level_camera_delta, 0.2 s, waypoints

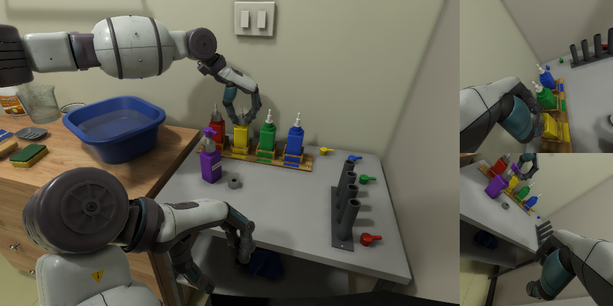R -20 395 247, 35 92 -17, 68 -13 72, 50, tips 22 23 154, 30 93 155, 6 93 154. L 32 373 744, 1 100 0, -99 1 -17, 22, tips 22 -36 153, 29 -79 154, 6 -78 153. Base. Camera 1306, -1 57 82, 100 2 0

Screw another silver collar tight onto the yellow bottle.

R501500502500500500501t500500500i500499500m500500500 L500503500499500501486t504464486i500522492m501512496 B500500500
